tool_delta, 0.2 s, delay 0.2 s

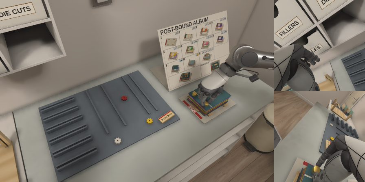R 296 621 501, 1 100 -1, -92 1 -40, 6, tips 16 34 134, 17 65 135, 7 48 68, -11 47 61. L -336 307 265, 0 100 0, 65 0 -76, 104, tips 9 10 133, 25 -112 135, 7 -113 135, -11 -113 131. Base. Camera 1473, 0 74 67, 100 0 0

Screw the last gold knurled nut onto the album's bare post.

R499500500498500596494t502512497i502488496m500500500r500499501 L500500500 B500500500
